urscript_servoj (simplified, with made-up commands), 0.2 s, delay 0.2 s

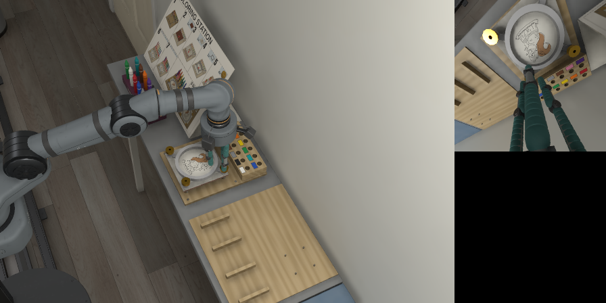R joints -23 33 65 28 -33 104 129, 716 -35 939, 4 -1 -100, -15 99 -2, 36. Torso joints 739. Base. Camera 299 -895 2295, 27 53 -81, 91 -41 4
servoj([-0.3950, 0.5782, 1.1266, 0.4810, -0.5690, 1.8073, 2.2463])
rq_move(184)
set_torso([0.739])
set_base([0.000, 0.000, 0.0000])

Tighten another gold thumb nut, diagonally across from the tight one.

servoj([-0.4825, 0.6603, 1.0048, 0.7373, -0.4929, 1.6347, 1.4309])
